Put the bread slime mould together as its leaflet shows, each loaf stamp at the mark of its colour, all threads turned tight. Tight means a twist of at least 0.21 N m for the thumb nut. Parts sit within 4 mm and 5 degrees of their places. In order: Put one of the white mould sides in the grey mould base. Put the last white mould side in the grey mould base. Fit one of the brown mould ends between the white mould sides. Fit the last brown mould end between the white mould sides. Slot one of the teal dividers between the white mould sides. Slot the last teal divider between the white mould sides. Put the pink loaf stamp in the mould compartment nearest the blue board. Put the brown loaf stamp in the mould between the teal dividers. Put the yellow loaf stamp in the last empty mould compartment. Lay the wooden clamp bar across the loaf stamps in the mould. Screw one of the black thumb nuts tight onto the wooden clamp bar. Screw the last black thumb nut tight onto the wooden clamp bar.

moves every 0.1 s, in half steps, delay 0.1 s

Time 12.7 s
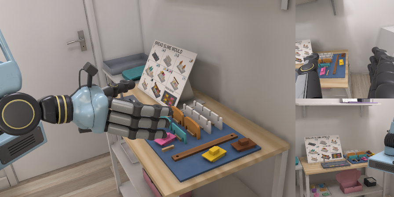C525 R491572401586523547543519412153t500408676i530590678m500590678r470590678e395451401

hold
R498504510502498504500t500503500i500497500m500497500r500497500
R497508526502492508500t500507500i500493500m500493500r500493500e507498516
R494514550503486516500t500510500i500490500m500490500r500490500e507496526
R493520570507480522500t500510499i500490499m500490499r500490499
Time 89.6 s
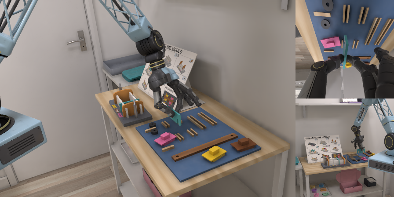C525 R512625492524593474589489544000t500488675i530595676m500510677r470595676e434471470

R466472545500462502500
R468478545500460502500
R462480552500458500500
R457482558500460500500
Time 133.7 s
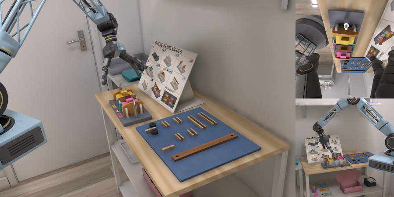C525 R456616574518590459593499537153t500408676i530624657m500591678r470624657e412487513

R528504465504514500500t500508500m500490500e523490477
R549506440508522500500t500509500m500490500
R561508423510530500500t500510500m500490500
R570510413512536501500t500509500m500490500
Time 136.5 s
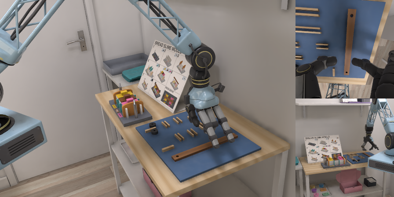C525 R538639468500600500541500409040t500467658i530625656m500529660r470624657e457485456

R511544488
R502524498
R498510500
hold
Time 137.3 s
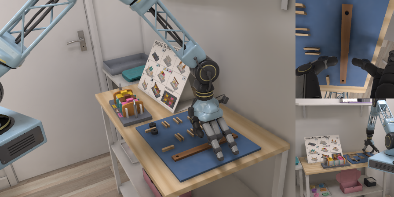C525 R540649466500600500541500409038t500468658i530625656m500530660r470624657e463492455

R500538500
R498528500
R500518500
R500508500
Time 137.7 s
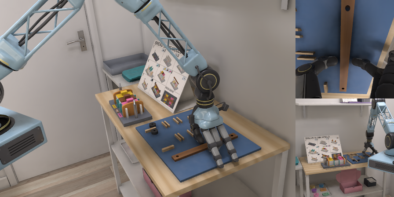C525 R540656466500600500541500409038t500468658i530625656m500530660r470624657e466497456

hold
hold
Rt500503500m500497501
Rt500505500m500496501
hold
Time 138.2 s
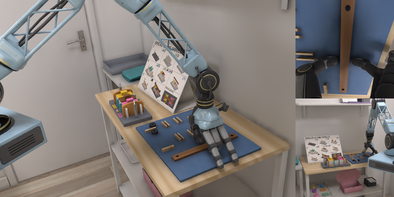C525 R540656466500600500541500409037t500469658i530625656m500529660r470624657e467497456

Rm500495500
Rt500503500m500495500
Rm500495500
Rt500503500m500495500
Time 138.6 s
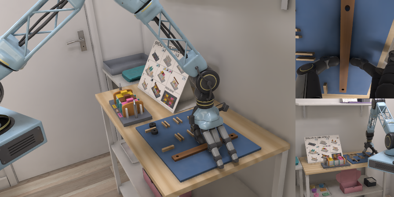C525 R540656466500600500541500409028t500473658i530625656m500525660r470624657e467497456

Rm500495500
Rt500503500m500495500
Rt500504500m500501500
Rt500500499i500499501m500499499r500499501
Rt500502499i500493506m500496498r500495504
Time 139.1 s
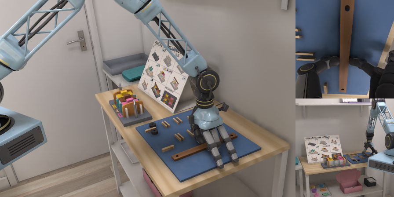C525 R540656466500600500541500409024t500475658i530625656m500522660r470624657e467497456

Rt500501499m500495498r500493506
Ri500492506r500492506
Rt500503499i500492506m500496499r500492506
Ri500492506r500492506
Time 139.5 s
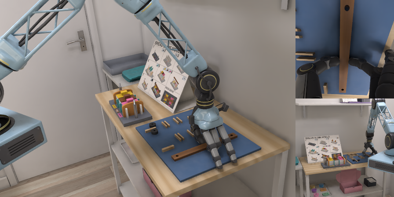C525 R540656466500600500541500409023t500474657i530617663m500520659r470617663e467497456

Ri500492505r500492505
R498492500i500492505m500496499r500492505
R496474502i500492505r500492505
R491446512i500492505
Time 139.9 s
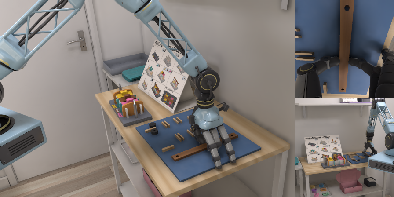C525 R540655466500600500541500409022t500475657i530611667m500520660r470611667e466497456

R483418521t500503499i500492505m500495498r500493504
R473408533i500494503r500494504
R458414548
R454432556500490502500
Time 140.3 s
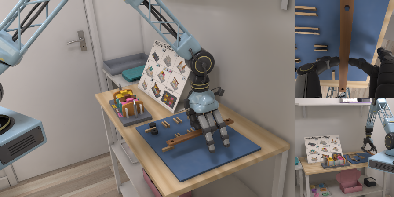C525 R536639471501600500541500409022t500475657i530601673m500520660r470602673e458487457

R456454554500476502500e460462504
R460470548500464500500e472472499
R458478548500460500500e474476501
R451480558500460502500e474480507
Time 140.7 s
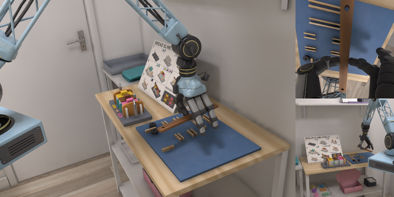C525 R526630483501600500559500420022t500475657i530600673m500520660r470601674e448477459

R445482566500460502500e472482511
R441486572500460502500e471482515
R433490579500462500500e471484521
R430492583500462500500
